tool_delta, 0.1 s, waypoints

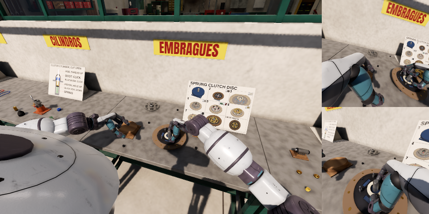R 41 659 644, -47 88 0, -1 -1 100, 32, tips 24 23 139, 24 94 141, 9 55 81. L -218 582 623, 71 71 -3, -4 0 -100, 55, tips 21 -7 153, 21 -109 155, 9 -55 93. Base. Camera 704, -1 57 82, 100 2 0

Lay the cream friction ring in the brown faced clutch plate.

R499500502500500501501t499499501i500500500m500500500 L500500501499500500501t500500500i500500500m500500500 B500500500
